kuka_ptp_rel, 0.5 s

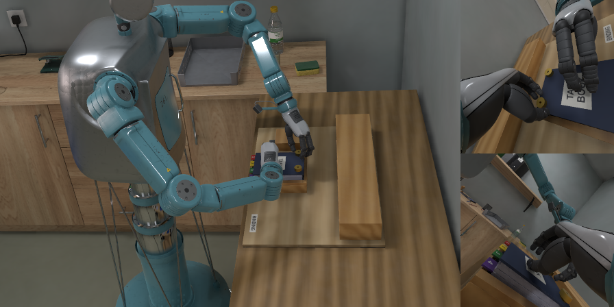R joints 41 30 -62 74 140 -51 -103, 421 -5 941, 0 71 -70, 0 70 71, 20, tips 15 30 123, 24 64 126, 6 65 125. L joints 87 25 -114 89 59 -30 39, 508 40 934, 0 -1 -100, -69 72 0, 31, tips 16 -24 124, 24 -70 126, 6 -70 125. Torso joints 402. Base. Camera 599 -1634 2138, -15 80 -58, 99 11 -10

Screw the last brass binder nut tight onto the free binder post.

R: GRIP(40.2)
R: SET_thumb({thumb_x -0.2, thumb_y 1.0, thumb_z 0.7})
L: PTP_REL {A1 -0.01, A2 0.02, A3 -0.06, A4 -0.27, A5 0.27, A6 0.13, A7 -0.42}
L: GRIP(21.7)
L: SET_thumb({thumb_x -0.8, thumb_y -4.9, thumb_z 0.0})
L: SET_index({index_x -0.8, index_y 5.4, index_z 0.0})
L: SET_middle({middle_x 0.0, middle_y 4.9, middle_z 0.0})
